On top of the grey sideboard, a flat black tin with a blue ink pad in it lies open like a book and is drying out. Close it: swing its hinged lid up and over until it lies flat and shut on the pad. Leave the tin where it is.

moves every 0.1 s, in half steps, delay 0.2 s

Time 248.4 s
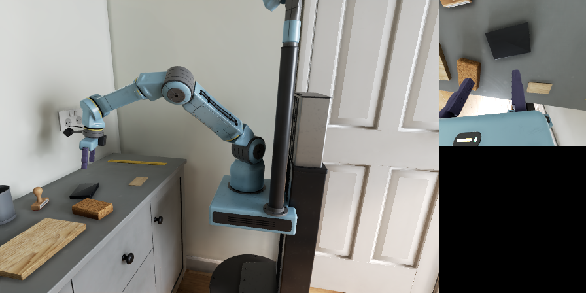C516 R379579471483598497483500598072e466507457

hold
hold
hold
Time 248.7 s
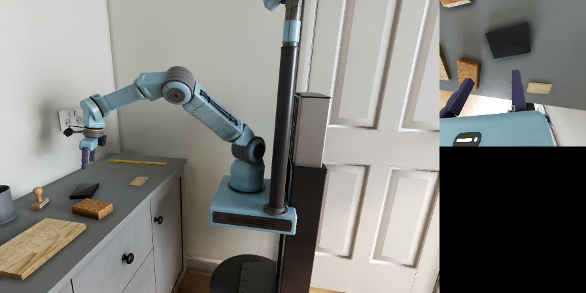C516 R379579471483598497483500598072e466507457

done
